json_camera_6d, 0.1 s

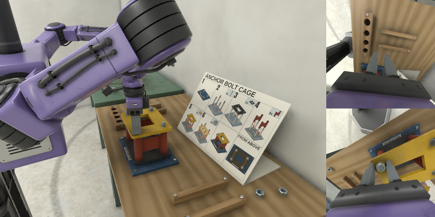R -91 65 734, 1 90 43, -10 -43 90, 34. L -169 -142 1059, 1 90 43, 93 -17 33, 20. Base. Camera 538, -1 -90 -43
{"right": {"position": [-0.091, 0.065, 0.734], "rotation": [-0.995, 0.050, -0.088, -0.101, -0.427, 0.899], "gripper": 0.034}, "left": {"position": [-0.169, -0.142, 1.059], "rotation": [-0.374, -0.394, 0.840, 0.927, -0.170, 0.334], "gripper": 0.020}, "base": [0.000, 0.000, 0.000]}

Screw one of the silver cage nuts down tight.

{"right": {"position": [-0.091, 0.065, 0.734], "rotation": [-0.682, 0.319, -0.658, -0.732, -0.286, 0.619], "gripper": 0.034}, "left": {"position": [-0.169, -0.142, 1.059], "rotation": [-0.374, -0.394, 0.840, 0.927, -0.170, 0.334], "gripper": 0.020}, "base": [0.000, 0.000, 0.000]}
